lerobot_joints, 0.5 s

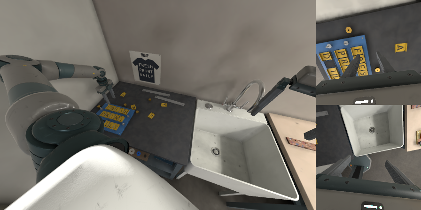R joints 115 36 -93 114 -67 92 -102, 504 -138 416, 0 0 -100, 0 -100 0, 128. L joints 62 94 -92 86 -85 60 99, 353 754 70, 0 -1 -100, 95 33 -1, 61. Torso joints 862. Base. Head 39 48. Camera 115 52 705, 52 42 -75, 63 -78 0
{"right_j1.pos": 115.0, "right_j2.pos": 35.8, "right_j3.pos": -93.3, "right_j4.pos": 114.3, "right_j5.pos": -66.9, "right_j6.pos": 92.0, "right_j7.pos": -101.6, "right_grip.pos": 100, "left_j1.pos": 62.1, "left_j2.pos": 94.4, "left_j3.pos": -92.5, "left_j4.pos": 85.5, "left_j5.pos": -84.8, "left_j6.pos": 60.1, "left_j7.pos": 98.7, "left_grip.pos": 48, "t1.pos": 862.0, "forward.pos": 0.0, "left.pos": 0.0, "turn_left.pos": 0.0, "pan.pos": 39.0, "tilt.pos": 48.1}

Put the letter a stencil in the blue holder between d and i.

{"right_j1.pos": 115.0, "right_j2.pos": 35.8, "right_j3.pos": -93.3, "right_j4.pos": 114.4, "right_j5.pos": -66.9, "right_j6.pos": 92.0, "right_j7.pos": -101.5, "right_grip.pos": 100, "left_j1.pos": 68.4, "left_j2.pos": 76.0, "left_j3.pos": -93.0, "left_j4.pos": 56.4, "left_j5.pos": -80.4, "left_j6.pos": 67.0, "left_j7.pos": 86.3, "left_grip.pos": 48, "t1.pos": 862.6, "forward.pos": 0.1, "left.pos": 0.1, "turn_left.pos": 0.0, "pan.pos": 38.9, "tilt.pos": 48.1}
